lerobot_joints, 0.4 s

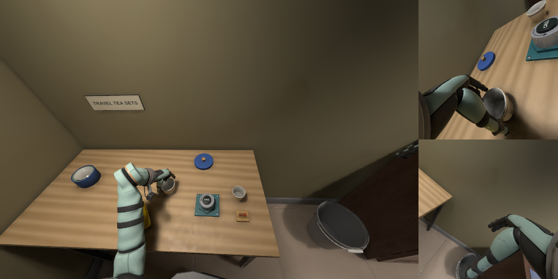R joints 46 126 -30 126 -94 56 -158, 424 -374 339, 0 0 -100, 100 0 0, 81, tips 13 -10 103, 18 89 104, 3 90 105. L joints 16 -1 24 120 161 116 107, 443 285 45, 0 1 -100, -94 35 1, 52, tips 13 5 104, 13 -83 106, 5 -36 63. Torso joints 205. Base. Camera 170 17 603, 72 17 -68, 20 -98 -4
{"right_j1.pos": 45.6, "right_j2.pos": 126.2, "right_j3.pos": -29.5, "right_j4.pos": 126.4, "right_j5.pos": -94.0, "right_j6.pos": 55.8, "right_j7.pos": -158.2, "right_grip.pos": 100, "right_thumb_x.pos": 12.6, "right_thumb_y.pos": -10.3, "right_thumb_z.pos": 103.3, "right_index_x.pos": 17.8, "right_index_y.pos": 89.0, "right_index_z.pos": 104.3, "right_middle_x.pos": 3.4, "right_middle_y.pos": 89.6, "right_middle_z.pos": 105.3, "left_j1.pos": 15.5, "left_j2.pos": -1.4, "left_j3.pos": 24.0, "left_j4.pos": 119.9, "left_j5.pos": 160.8, "left_j6.pos": 115.6, "left_j7.pos": 107.4, "left_grip.pos": 64, "left_thumb_x.pos": 12.6, "left_thumb_y.pos": 4.9, "left_thumb_z.pos": 104.3, "left_index_x.pos": 12.7, "left_index_y.pos": -82.8, "left_index_z.pos": 105.7, "left_middle_x.pos": 5.4, "left_middle_y.pos": -36.2, "left_middle_z.pos": 62.6, "t1.pos": 205.3, "forward.pos": 0.0, "left.pos": 0.0, "turn_left.pos": 0.0}

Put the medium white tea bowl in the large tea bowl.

{"right_j1.pos": 45.6, "right_j2.pos": 126.2, "right_j3.pos": -29.5, "right_j4.pos": 126.4, "right_j5.pos": -94.0, "right_j6.pos": 55.8, "right_j7.pos": -158.2, "right_grip.pos": 100, "right_thumb_x.pos": 12.6, "right_thumb_y.pos": -10.3, "right_thumb_z.pos": 103.3, "right_index_x.pos": 17.8, "right_index_y.pos": 89.0, "right_index_z.pos": 104.3, "right_middle_x.pos": 3.4, "right_middle_y.pos": 89.6, "right_middle_z.pos": 105.3, "left_j1.pos": 15.5, "left_j2.pos": -1.5, "left_j3.pos": 24.0, "left_j4.pos": 119.8, "left_j5.pos": 160.8, "left_j6.pos": 115.5, "left_j7.pos": 107.3, "left_grip.pos": 55, "left_thumb_x.pos": 12.6, "left_thumb_y.pos": -1.1, "left_thumb_z.pos": 104.3, "left_index_x.pos": 12.7, "left_index_y.pos": -79.8, "left_index_z.pos": 104.7, "left_middle_x.pos": 5.5, "left_middle_y.pos": -36.2, "left_middle_z.pos": 62.7, "t1.pos": 205.3, "forward.pos": 0.1, "left.pos": 0.0, "turn_left.pos": 0.0}
